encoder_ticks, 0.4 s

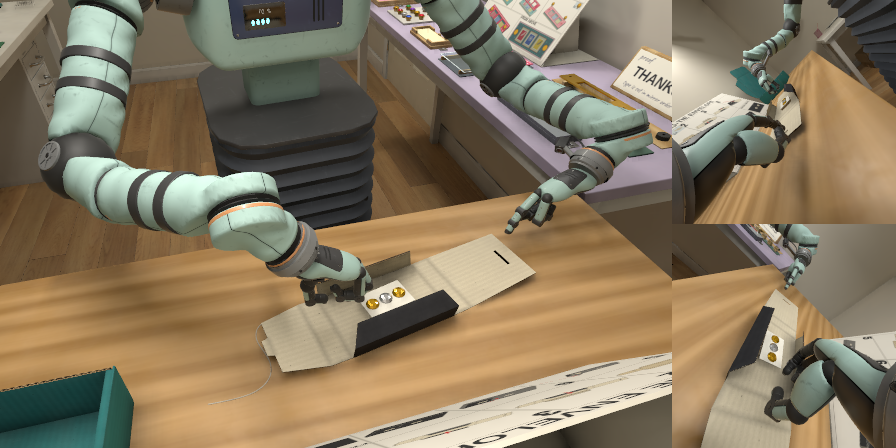R joints 48 30 -37 87 95 -85 -10, 500 -57 824, -5 0 -100, 21 98 -1, 11, tips 14 22 90, 15 55 91, 5 37 62. L joints 14 40 3 88 122 -96 -47, 439 300 797, 10 -32 -94, -26 90 -34, 0, tips 28 -65 79, 24 -92 102, 5 -34 54. Torso joints 238. Base. Camera 889 -181 1290, -74 24 -63, 32 95 -2
2598,2388,1622,3032,3124,1086,1935,11,14,22,90,15,55,91,5,37,62,2206,2498,2087,3044,3441,961,1510,0,28,-65,79,24,-92,102,5,-34,54,238,0,0,2048

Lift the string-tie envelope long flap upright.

2567,2375,1626,2984,3129,1106,1785,11,14,23,90,15,56,91,5,37,63,2202,2487,2089,3011,3438,959,1475,0,28,-65,79,25,-92,102,5,-34,54,238,0,0,2048
